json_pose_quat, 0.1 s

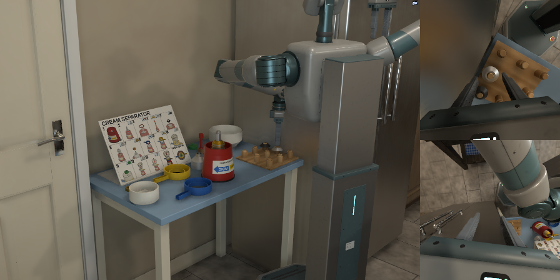R 132 -397 618, 0 0 -100, 0 100 0, 60. L 488 -144 67, -1 1 -100, -77 64 1, 70. Base. Camera -1440 1388 883, 82 -48 -32, -51 -86 0
{"right": {"position": [0.132, -0.397, 0.618], "rotation": [0.002, 0.000, -1.000, -0.001], "gripper": 0.060}, "left": {"position": [0.488, -0.144, 0.067], "rotation": [0.003, 0.423, -0.906, -0.005], "gripper": 0.070}, "base": [0.000, 0.000, 0.000]}

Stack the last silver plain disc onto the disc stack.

{"right": {"rotation": [0.001, 0.000, -1.000, -0.001]}, "left": {"position": [0.488, -0.142, 0.047], "rotation": [0.004, 0.423, -0.906, -0.005]}}
